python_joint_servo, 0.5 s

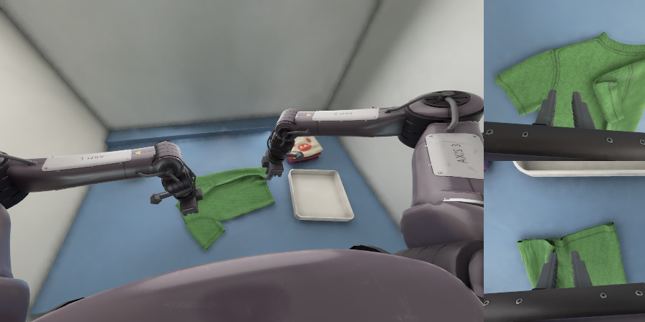R joints 92 42 -116 98 -61 1 -118, 474 -185 87, 0 9 -100, -99 11 1, 19. L joints 85 38 -108 114 -72 -12 80, 380 129 86, 0 0 -100, 99 10 0, 22. Torso joints 787. Base. Camera 129 -12 689, 59 -9 -81, -16 -99 0
right.servo_j([1.613, 0.735, -2.023, 1.712, -1.068, 0.019, -2.066])
right.gripper.move(0.019)
left.servo_j([1.477, 0.664, -1.879, 1.984, -1.261, -0.214, 1.401])
left.gripper.move(0.022)
torso.move(0.787)
base.move(0.000, 0.000, 0.000)

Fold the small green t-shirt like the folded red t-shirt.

right.servo_j([1.577, 0.743, -1.970, 1.754, -1.128, -0.052, -1.656])
right.gripper.move(0.033)
left.servo_j([1.501, 0.654, -1.921, 2.030, -1.238, -0.224, 1.451])
left.gripper.move(0.035)
